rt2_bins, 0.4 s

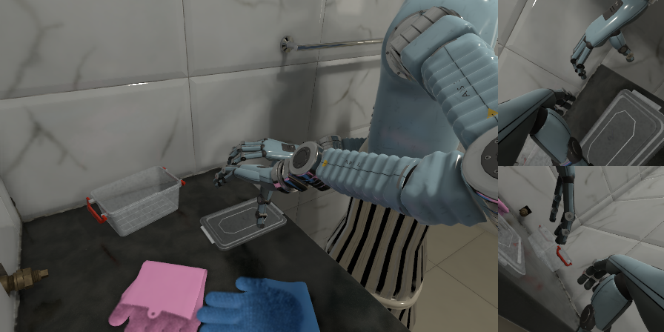R 384 142 33, 54 16 -83, 62 59 52, 108, tips 16 23 126, 25 155 127, 7 155 127, -11 156 122, -28 156 103. L 285 321 66, 13 26 -96, -91 42 -1, 108, tips 16 -23 126, 28 -193 103, 6 -196 114, -15 -186 109, -28 -156 103. Camera -16 793 509, 45 -73 -51, -84 -54 3

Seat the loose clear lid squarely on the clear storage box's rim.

0 128 128 128 128 128 128 0 128 128 128 128 128 128 128 128 128 128 128 128 128 128 128 129 123 103 128 128 128 0 128 128 128 128 128 128 128 128 128 128 128 128 128 128 128
